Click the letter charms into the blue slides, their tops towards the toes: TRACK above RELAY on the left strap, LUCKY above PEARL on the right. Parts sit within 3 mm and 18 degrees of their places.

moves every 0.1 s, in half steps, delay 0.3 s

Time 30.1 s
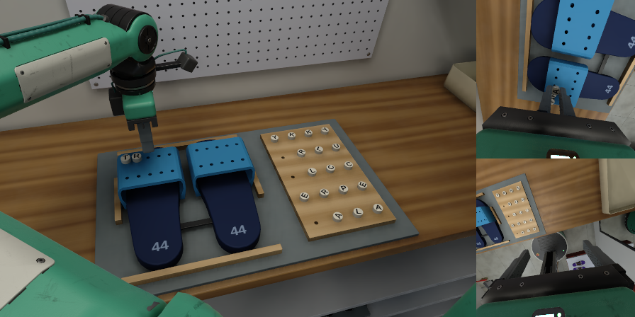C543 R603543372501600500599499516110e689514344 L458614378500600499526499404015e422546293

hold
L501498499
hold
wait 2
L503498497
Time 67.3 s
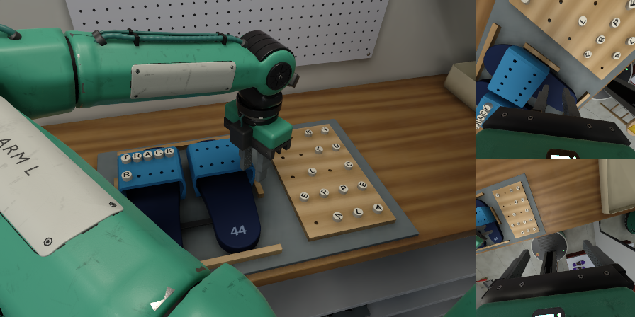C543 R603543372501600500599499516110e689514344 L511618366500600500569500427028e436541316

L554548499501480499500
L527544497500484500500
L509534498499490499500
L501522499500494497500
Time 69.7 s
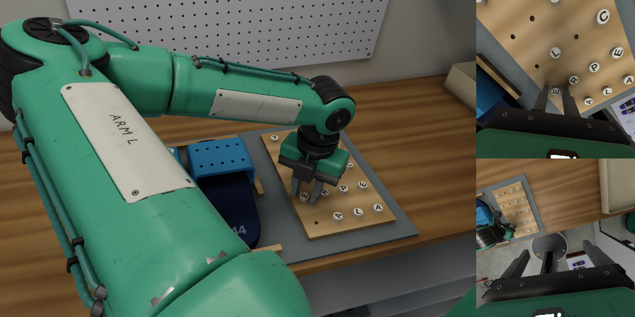C543 R603543372501600500599499516110e689514344 L534635366500600500586500448018e453549333

L501492499
L501484499
L497468497500502500500
L489452497499508499500
L473438497500516500500
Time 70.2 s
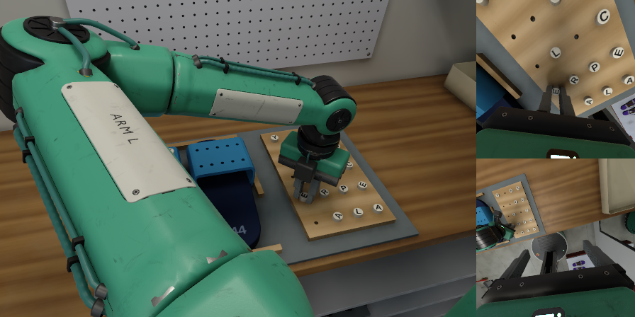C543 R603543372501600500599499516110e689514344 L534634366500600500586500448015e453549333

L451436496500522500500e465466465
L427442497500524500500e447472448
L410452496500526500500e440482438
L401462496500526500500e442490434
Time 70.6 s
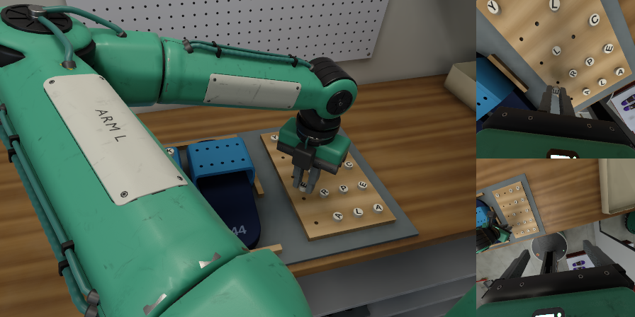C543 R604543372501600500599499516110e689514344 L531624366500600500581500442015e448543328

L400472497499526501500
L397478497499526501500
L397482497500526500500
L397486497500526500500e456504432
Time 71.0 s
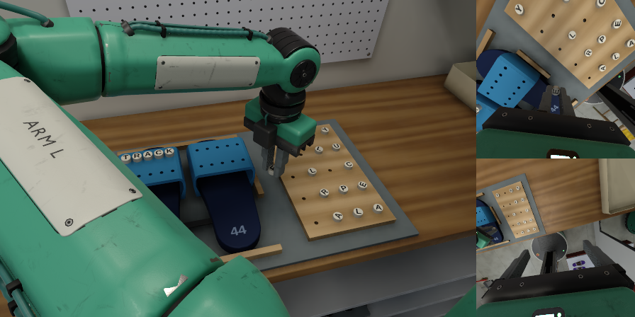C543 R603543372501600500599499516110e689514344 L515615366500600500571500429015e438540317

L398492496500526500500
L398496498501526501500
L398498498501526501500
L400502497501526501500
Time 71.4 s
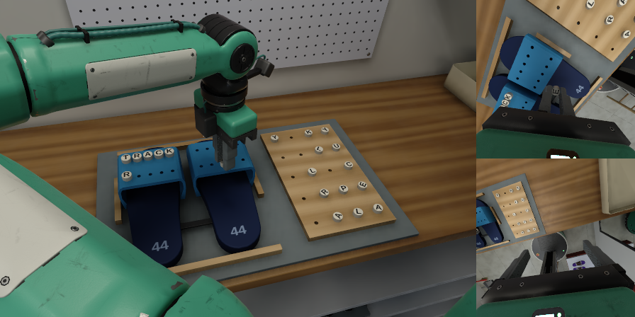C543 R603543372501600500599499516110e689514344 L490612365501600499554499416015e425542298

L405504497500524500500e482508457
L422508498499522501500
L442508499500518503500
L459512497501512501500
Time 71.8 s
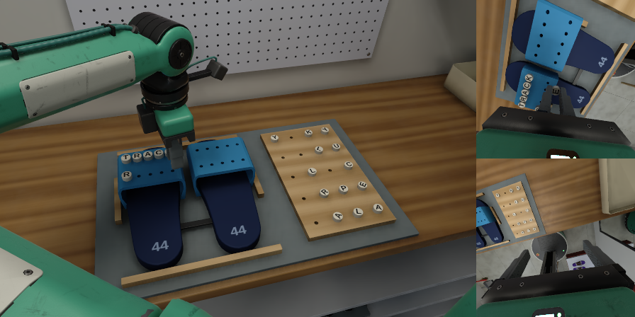C543 R603543372501600500599499516110e689514344 L471612365501600500540500408015e420545289

L476510498501508501500
L487506498
L496504498500502500500
hold
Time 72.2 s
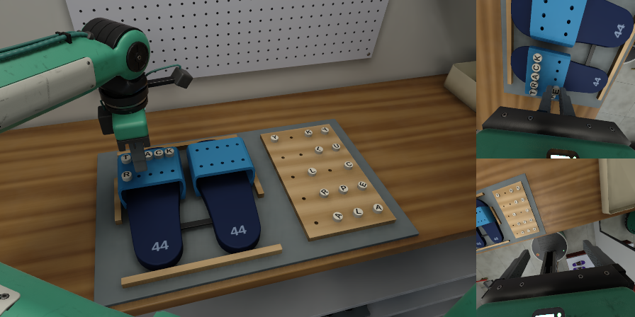C543 R603543372501600500599499516110e689514344 L457614365500600500527500404015e417547282

hold
hold
hold
hold
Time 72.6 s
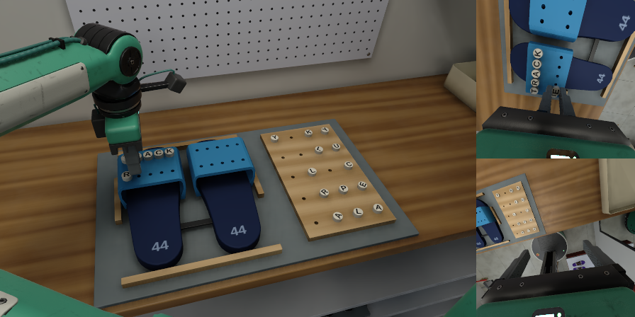C543 R603543372501600500599499516110e689514344 L455615365500600500525500403015e417547282

L504496499
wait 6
L501508499
L501518499
L501522499
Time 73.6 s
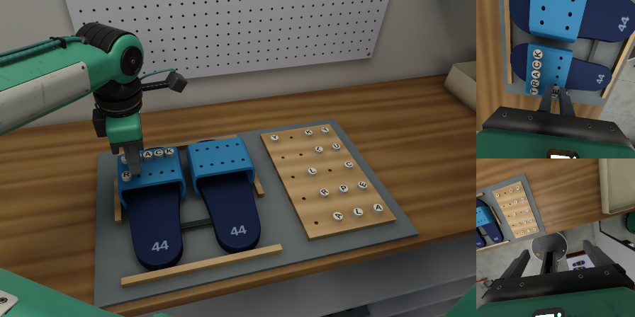C543 R603543372501600500599499516110e689514344 L456615365500600500525500403015e417547282

L501520499
L503512497
hold
L501500499
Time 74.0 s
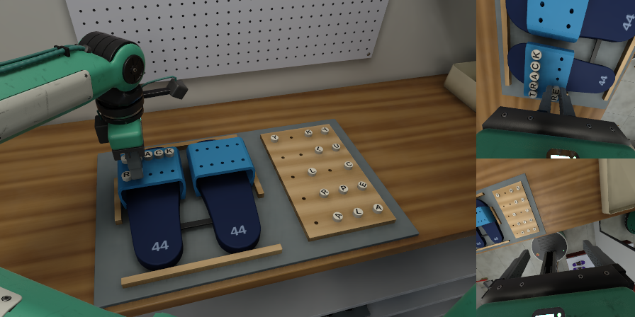C543 R603543372501600500599499516110e689514344 L456619365500600500525500403015e417548282

hold
L501502499
L501512499
L501524499
L501526499
L503522497
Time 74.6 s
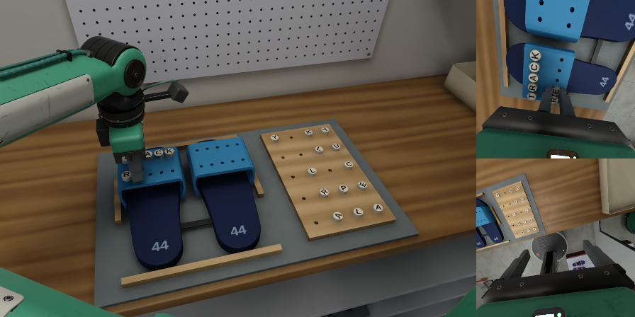C543 R603543371501600500599499516110e689514345 L456620365500600500525500403015e417549283

L503510497
L503496497
L503492497
Le503492506
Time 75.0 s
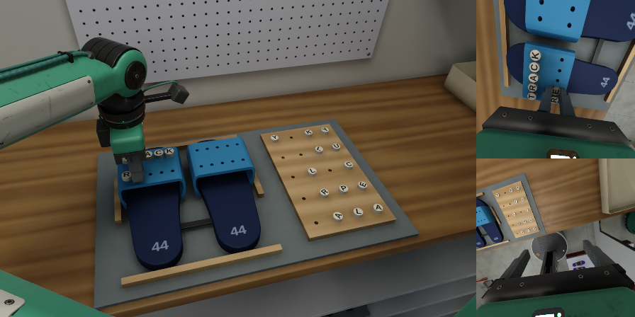C543 R603543371501600500599499516110e689514345 L456620365499600500525501403015e417549283

hold
L503492497
hold
hold
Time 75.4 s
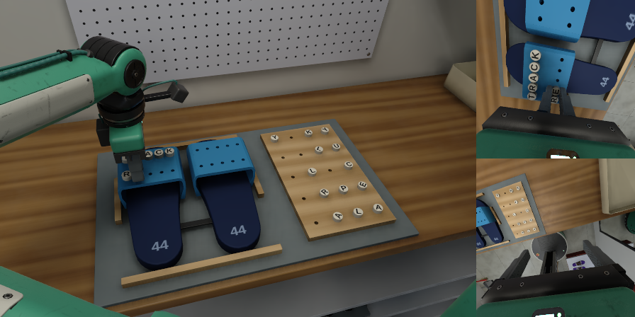C543 R603543372501600500599499516110e689514345 L456620366500600500525500403015e417548283

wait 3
L501498499
L501500499
L503502497
L503500497500500500513
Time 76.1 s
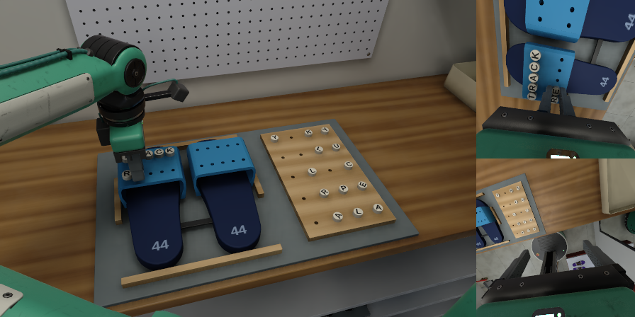C543 R603543372501600500599499516110e689513344 L456620365500600500525500403015e417548283

hold
hold
hold
hold
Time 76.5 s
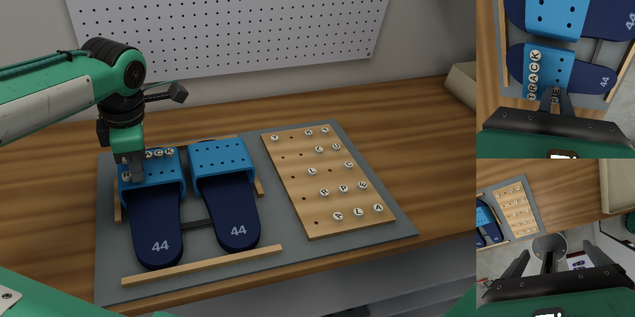C543 R603543372501600500599499516110e689513345 L456620365500600500525500403019e417548283

L501488499
L506476497
L524468497500504500500
L548470494500506500500
L577480492500508500500
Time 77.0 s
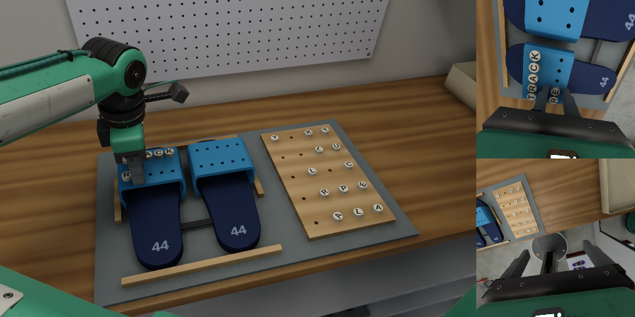C543 R603543372501600500599499516110e689513344 L456619365500600500525500403028e417548283

L598492491500508500500e519486548
L611502491500510500500e527486562
L615508489500510500500e530486565
L617512488500510500500
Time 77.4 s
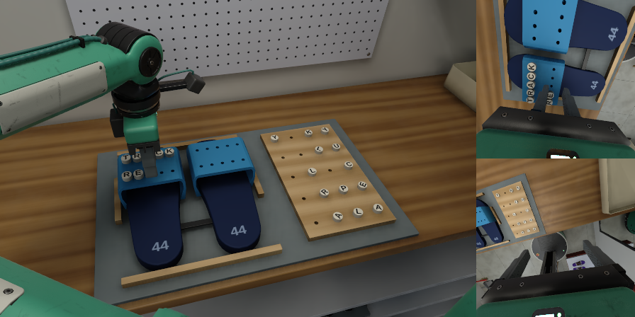C543 R603543372501600500599499516110e689513345 L465614365500600500522500402028e418546285

L614514488500510500500
L612514489500510500500
L612516489500510500500e552498580
L612518489500510500500e559498582
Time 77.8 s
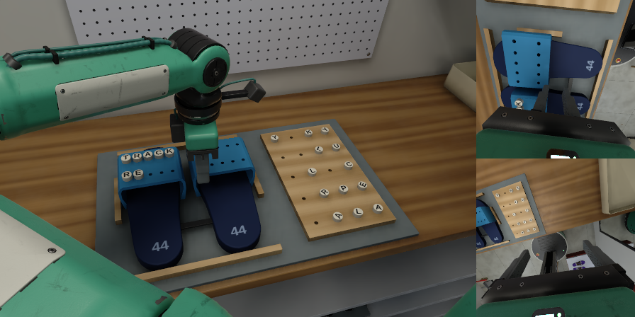C543 R603543372501600500599499516110e689514344 L489616363500600500515500401028e424543298

L615520489500510500500e564502582
L615522489500510497500e570510579
L611522491500510497500e573510574
L609522489500512500500
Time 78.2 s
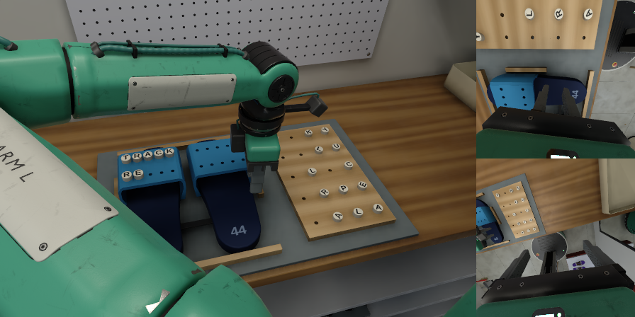C543 R603543372501600500599499516110e689514344 L515620360499600500506500400028e439543319

L609524489500512500500
L602526490501510499500
L592526491501508499500
L574524492500508500500e569516540
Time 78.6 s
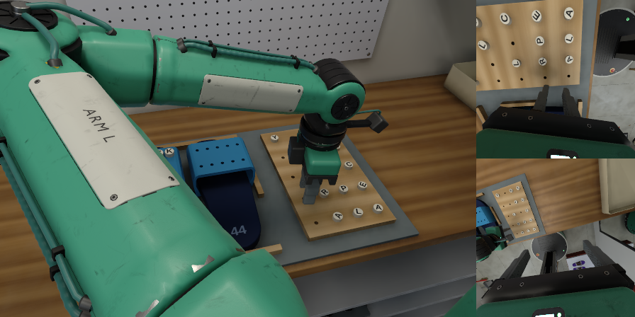C543 R603543372501600500599499516110e689514344 L536625359500600499499499400028e452545331

L554522494500506500500
L526520495501504499500
L506518497
L497512497501502499500
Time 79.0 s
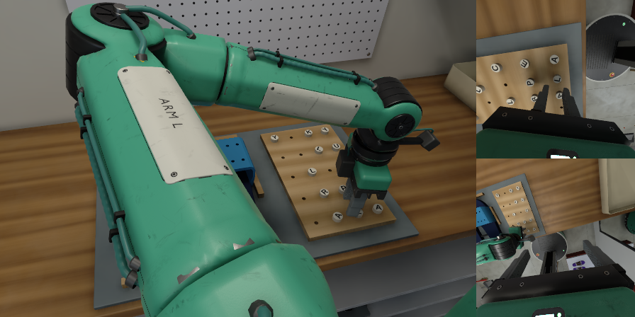C543 R604543372501600500599499516110e689514344 L557631357499600499492499400028e471549343

L499506499500502500500
hold
hold
hold
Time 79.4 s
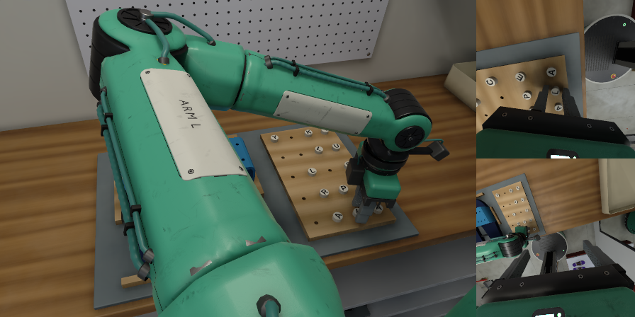C543 R603543372501600500599499516110e689514344 L559634357500600500490500400028e472551344

L497498497
hold
hold
L497498497
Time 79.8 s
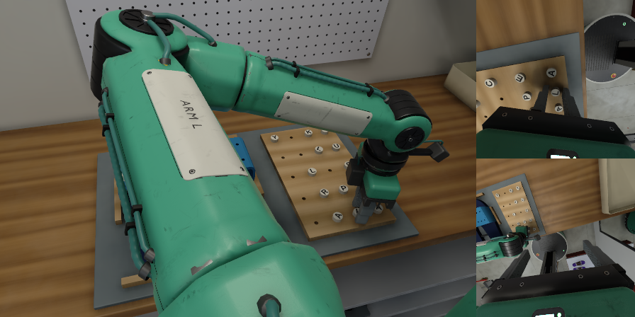C543 R604543372501600500599499516110e689514344 L559635357500600500490500400028e472551344

L496500498
L496500498
hold
hold
hold
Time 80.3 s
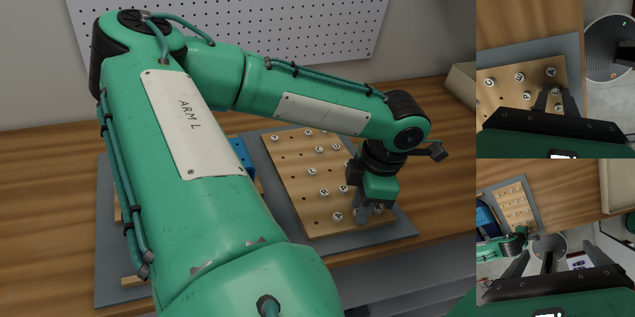C543 R604543372501600500599499516110e689514344 L559635357500600500490500400028e472551344

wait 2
L500498497500500500472
hold
L499498499
hold
L499492499
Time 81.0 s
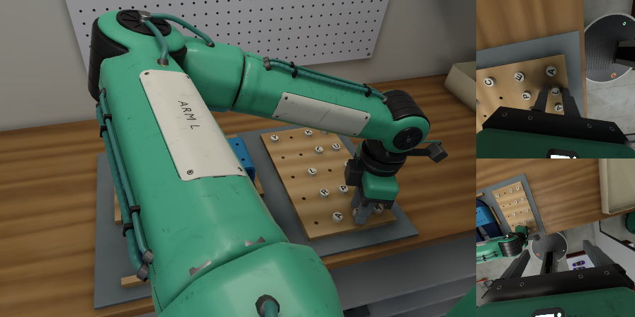C543 R604543372501600500599499516110e689514344 L559635357500600500490500400019e472551344

L500482497
L493468498
L480454499500496500500
L456446502500494500500
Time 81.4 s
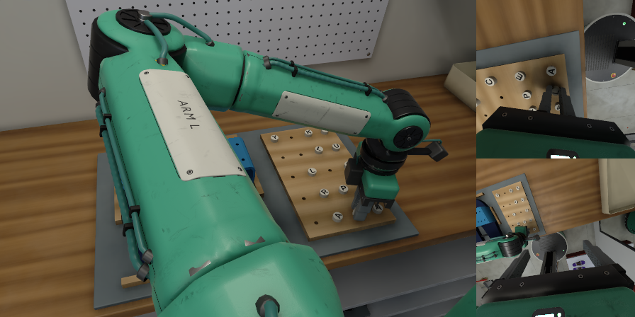C543 R604543372501600500599499516110e689514344 L559634357500600500490500400015e472551344

L429448505500492500500e438468462
L408454506500490500500e420470448
L398462507500488500500e415480440
L393468508500488500500e415490434
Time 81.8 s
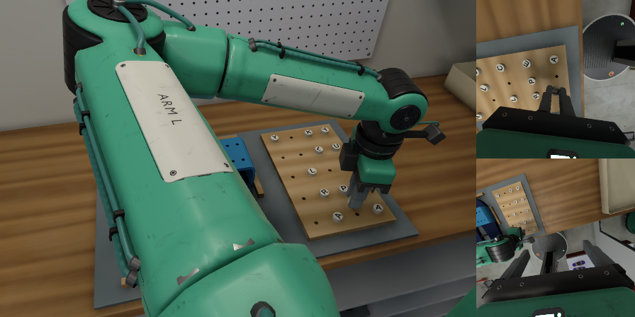C543 R604543372500600500599500516110e689514344 L550623358500600500494500400015e463545338

L393474508500490500500e419490430
L393476508500490500500
L391480508500490500500
L389482509500490500500
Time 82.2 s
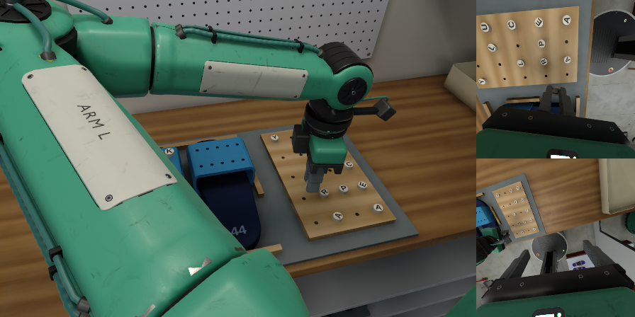C543 R603543372501600500599499516110e689514344 L529617360500600500502500400015e445541325

L389484509499490501500e445502428
L393488508500490503500e456498434
L392490510501490501500
L391490511500490500500
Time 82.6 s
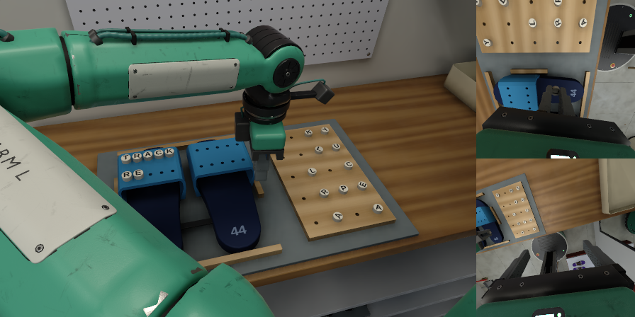C543 R603543372501600500599499516110e689514344 L505613362501600500509499400015e431542309

L389494509500490500500
L395498507501490501500
L403502507501490501500e479504454
L416506506500490500500
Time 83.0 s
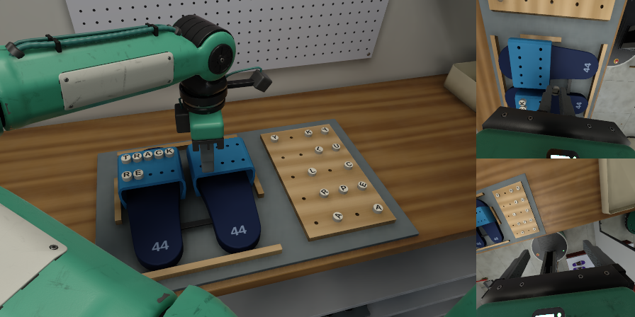C543 R603543372501600500599499516110e689514344 L482612365501600499516499401015e422544294

L435508506499492501500
L456512502500494503500
L476510503
L490508501
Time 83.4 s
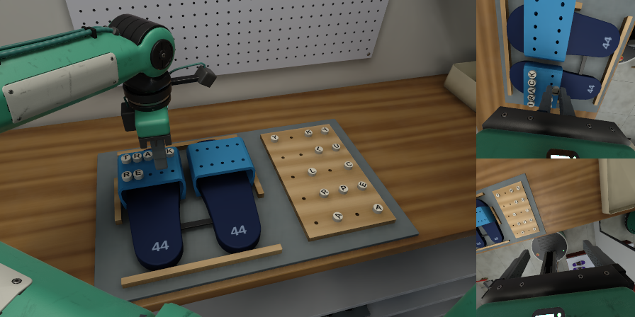C543 R603543372501600500599499516110e689514344 L466613366501600499523499403015e419545287

L497504500
hold
hold
hold
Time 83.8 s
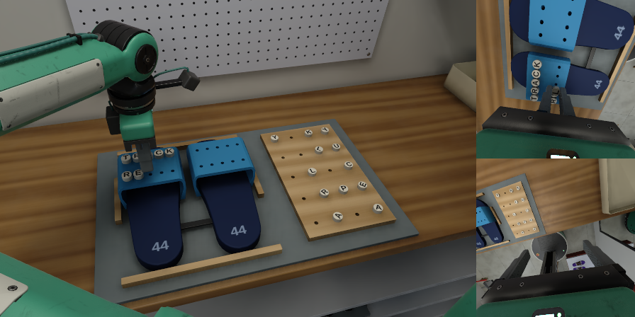C543 R603543372501600500599499516110e689514344 L460615367500600500524500403015e418546285

hold
L503498497
L506498497
hold
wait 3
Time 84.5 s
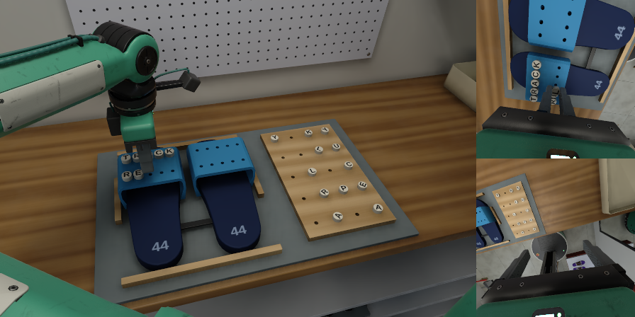C543 R603543372501600500599499516110e689514344 L461615367500600500524500403015e418547285

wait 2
L501506499
L501516499
L501522499
L501520499
L501512499
hold
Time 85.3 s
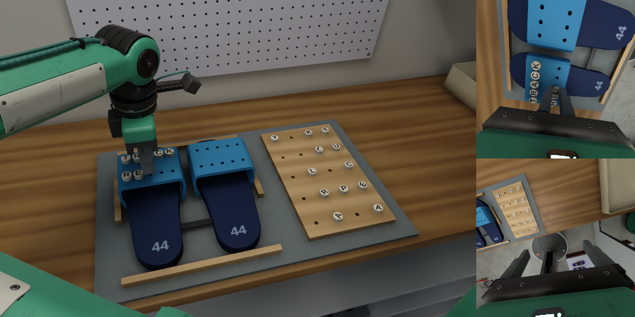C543 R603543372501600500599499516110e689514344 L461618367500600500524500403015e418548286

hold
hold
L501512499
L501522499
L501526499
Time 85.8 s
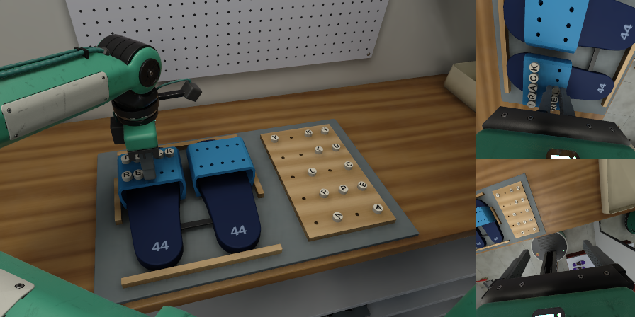C543 R603543372501600500599499516110e689514344 L461620367500600500524500403015e418548286

L501524499
L501508499
L500494497
L500492497
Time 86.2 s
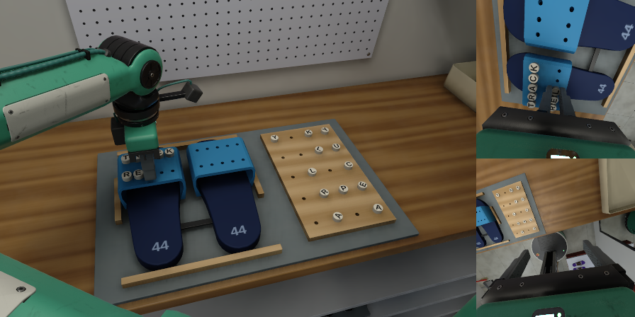C543 R604543371500600500599499516110e689514345 L461620367499600500524500403015e419548287

L501490499
hold
hold
hold
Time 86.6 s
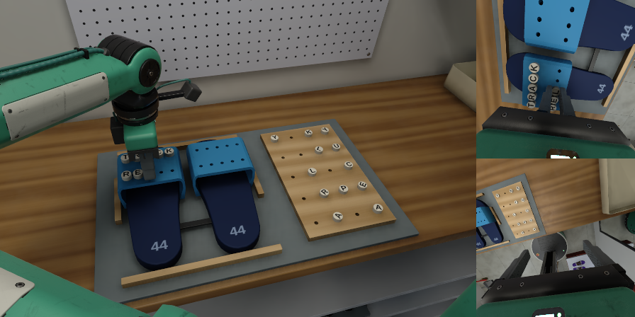C543 R603543372501600500599499516110e689514345 L461620367500600499524500403015e418549286

hold
hold
hold
hold
L501498499
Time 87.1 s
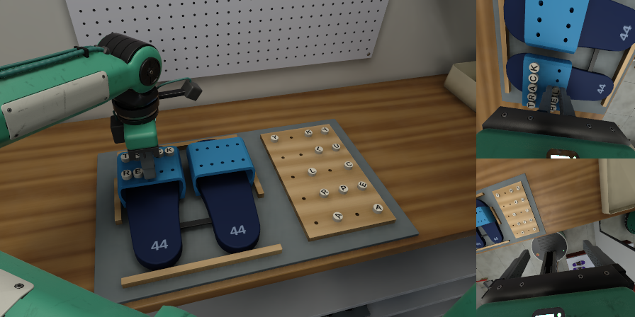C543 R603543372501600500599499516110e689514344 L461620367500600500524500403015e418548286

L503500497
L503502497
L503502497500498500513
hold
L504498499500500500500
L501498499
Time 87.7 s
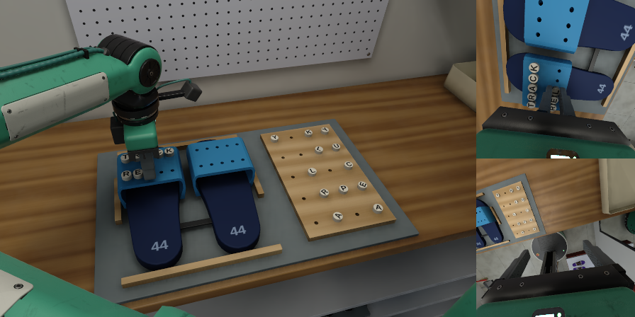C543 R603543372501600500599499516110e689514344 L461620367500600500524500403015e418549286

hold
L500488497e501488501
L506476497e501486501
L523468495500494500500
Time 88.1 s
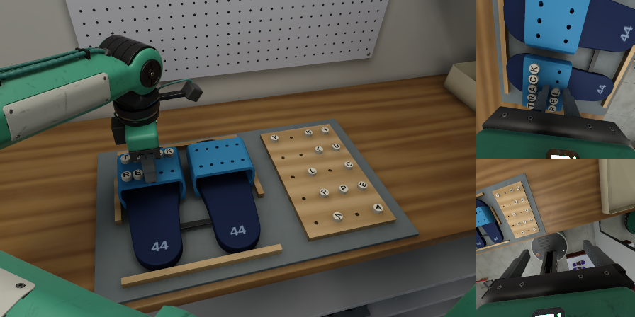C543 R603543372501600500599499516110e689514344 L461620367500600500525500403028e418549286

L547470492500488500500
L574480489500480500500
L595492486500476500500
L607504483500476500500e523488552
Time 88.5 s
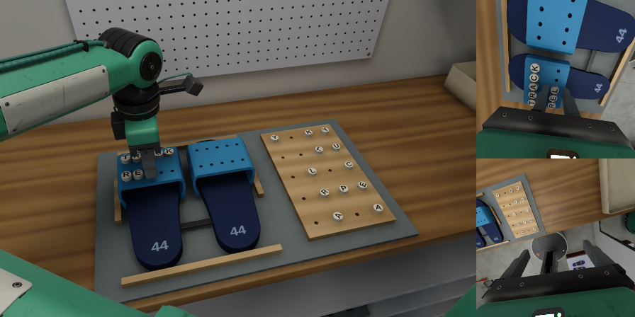C543 R603543372501600500599499516110e689514344 L464616366500600500528500404028e419546287

L611512482500476500500e530490562
L611514482500474500500e535494568
L610516483500474500500e542494573
L611520482500474500500
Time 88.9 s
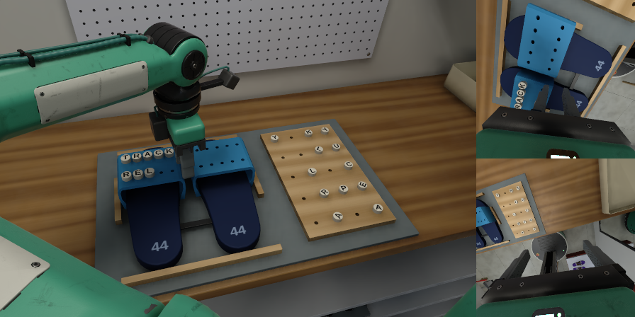C543 R603543372501600500599499516110e689514344 L484615364500600500543500410028e424544297

L610520483499474499500
L608522482500474497500
L607524483501474499500e565508576
L608528482500476500500e572508578
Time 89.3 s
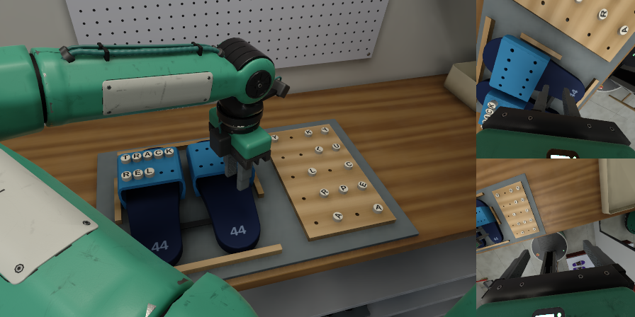C543 R603543372501600500599499516110e689514344 L504619361499600500557500418028e431543308

L607528483500476500500e577512575
L601528483501474499500e578518567
L590526485501474499500e571518557
L570528487500478500500
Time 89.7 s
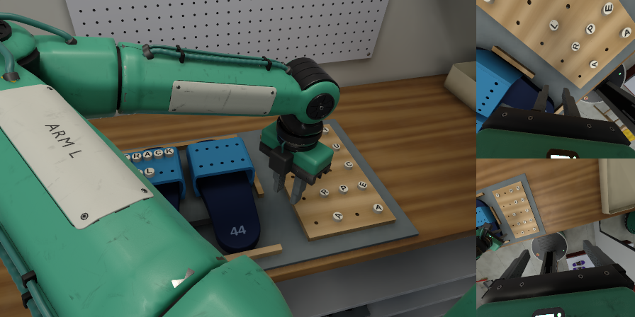C543 R603543372501600500599499516110e689514344 L530625357500600499573500431028e448545328

L550526492500484500500
L523522495501490499500
L507516496500494497500
L499510499
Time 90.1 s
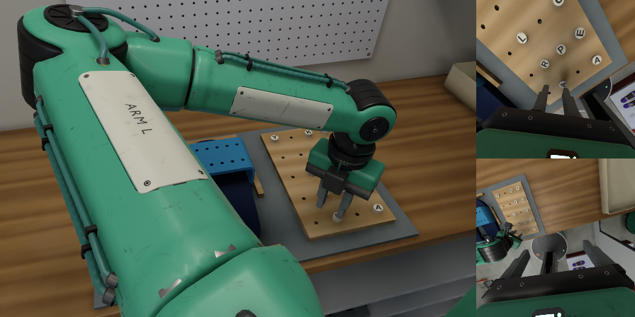C543 R604543372501600500599499516110e689513344 L546630355499600500583500444028e459548337

L499506499500498500500
hold
hold
L499498499
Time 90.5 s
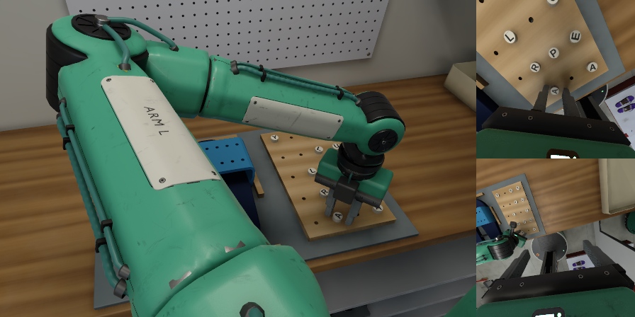C543 R603543372501600500599499516110e689513344 L549634354500600499585499448028e462551339

hold
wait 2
L499498499
L496498498
hold
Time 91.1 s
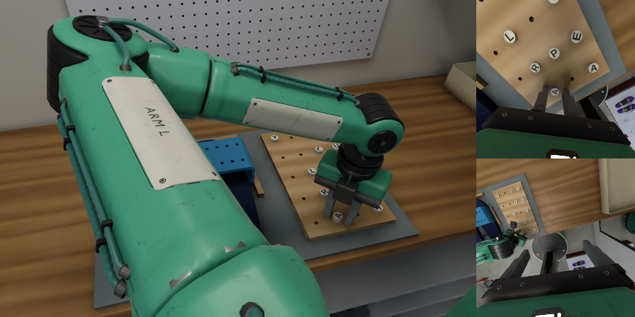C543 R603543372501600500599499516110e689513344 L549635354500600499586500448028e462551339

hold
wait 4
L500500497500500500472
hold
hold
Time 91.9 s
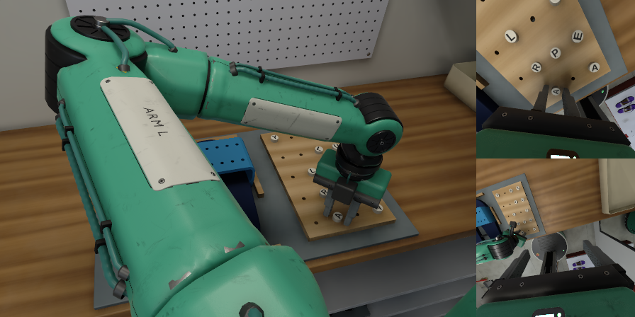C543 R604543372501600500599499516110e689513344 L548634354500600499586500448028e462551339

hold
L499494499
L499482499
L493468498500504500500
